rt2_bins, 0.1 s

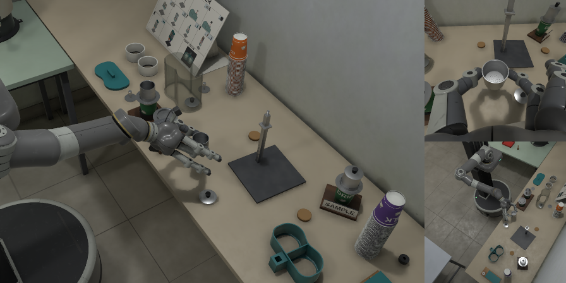R 604 -349 156, 83 -18 -52, -21 -98 1, 50, tips 0 -38 176, 30 107 169, 0 35 178, -30 106 170. Base. Camera 2 -1152 1217, 44 53 -73, 81 -58 6

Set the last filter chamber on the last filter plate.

0 127 146 134 129 128 131 197 128 128 128 128 128 128 128 128 128 128 128 128 128 128 128
